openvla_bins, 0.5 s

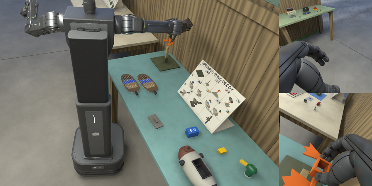R 261 -443 1787, -30 76 58, -31 -65 69, 23, tips 11 19 104, 20 54 106, 5 55 105, -8 36 47, -18 35 43. L -904 -638 1781, -10 21 97, 100 1 10, 50, tips 12 -7 104, 20 -70 105, 6 -70 105, -8 -34 55, -18 -33 50. Base. Camera 1888, 8 -74 -67

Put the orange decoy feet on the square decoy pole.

120 140 135 128 121 122 24 128 128 128 128 128 128 128 128 128 128 128 128 128 128 128 128 128 129 128 128 128 158 128 128 128 128 128 128 128 128 128 128 128 128 128 128 128 128 128 128
